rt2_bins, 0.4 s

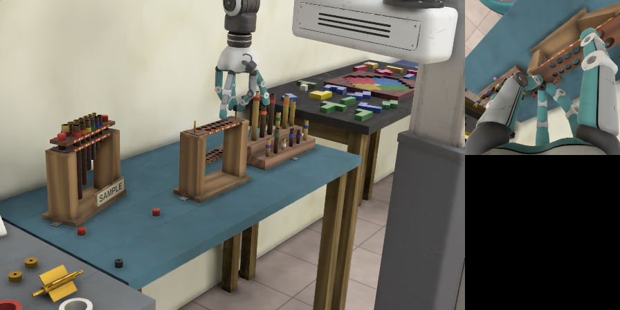R 522 22 812, 0 0 -100, 97 22 0, 11, tips 0 -12 146, 90 -29 145, 7 11 146, -9 12 146, -89 -29 145. Base. Camera -609 1001 1223, 71 -61 -34, -64 -77 5

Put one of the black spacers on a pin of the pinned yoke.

0 128 127 117 128 128 128 255 127 127 128 128 128 128 128 128 129 129 129 128 128 128 128 128 128 128
